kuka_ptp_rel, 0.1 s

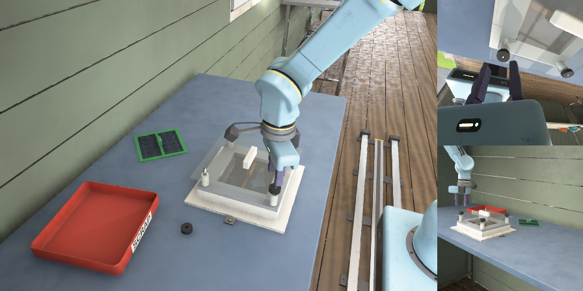R joints -21 19 -25 127 3 42 123, 437 0 137, 0 0 -100, 52 -85 0, 35. Torso joints 489. Base. Camera 337 546 585, 31 -75 -58, -92 -38 0

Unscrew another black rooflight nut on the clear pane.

PTP_REL {A1 0.76, A2 1.34, A3 0.77, A4 0.72, A5 2.05, A6 -2.31, A7 -0.30}
